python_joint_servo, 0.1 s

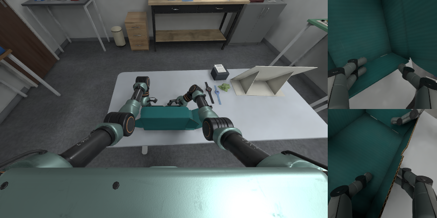R joints 39 -3 37 37 -83 -40, 572 -60 28, -10 63 -77, 83 48 29, 45, tips 0 -31 145, 12 30 147, -12 31 147. L joints 44 -11 40 -1 -114 -7, 496 118 69, -51 -3 -86, -83 29 48, 69, tips 0 43 146, 12 -42 147, -12 -43 147. Torso joints 743. Base. Head 0 57. Camera 120 0 741, 54 0 -84, 0 -100 0
right.servo_j([0.684, -0.051, 0.646, 0.651, -1.455, -0.706])
right.gripper.move(0.045)
right.move_thumb(0.000, -0.031, 0.145)
right.move_index(0.012, 0.030, 0.147)
right.move_middle(-0.012, 0.031, 0.147)
left.servo_j([0.761, -0.194, 0.691, -0.021, -1.982, -0.120])
left.gripper.move(0.069)
left.move_thumb(0.000, 0.043, 0.146)
left.move_index(0.012, -0.042, 0.147)
left.move_middle(-0.012, -0.043, 0.147)
torso.move(0.743)
base.move(0.000, 0.000, 0.000)
head.move(-0.001, 1.001)

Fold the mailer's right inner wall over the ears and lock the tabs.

right.servo_j([0.683, -0.049, 0.620, 0.654, -1.421, -0.737])
right.gripper.move(0.049)
right.move_thumb(0.000, -0.037, 0.146)
right.move_index(0.012, 0.028, 0.147)
right.move_middle(-0.012, 0.031, 0.146)
left.servo_j([0.781, -0.189, 0.648, -0.016, -1.968, -0.090])
left.gripper.move(0.068)
left.move_thumb(0.000, 0.044, 0.146)
left.move_middle(-0.012, -0.042, 0.147)
